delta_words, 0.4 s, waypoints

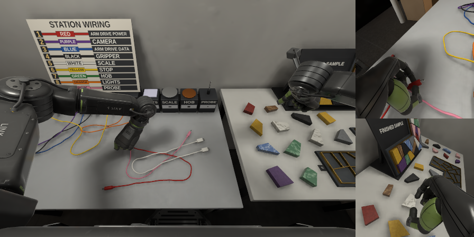R 419 389 383, -4 94 34, 100 1 9, 11, tips 17 28 106, 18 65 108, 7 43 74, -10 40 66, -22 39 59. L -230 553 300, -24 96 17, 54 -2 84, 0, tips 18 -35 105, 19 -57 107, 7 -43 64, -10 -41 57, -21 -41 52. Base. Head 0 51. Camera 1413, 0 78 62, 100 0 0

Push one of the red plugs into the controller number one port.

R left 1t500501500i501500500m500500500r500500499l501500499 L left 100 near 23 ccw 4t502486492i502515491m500499498r499499499l500500500 B500500500
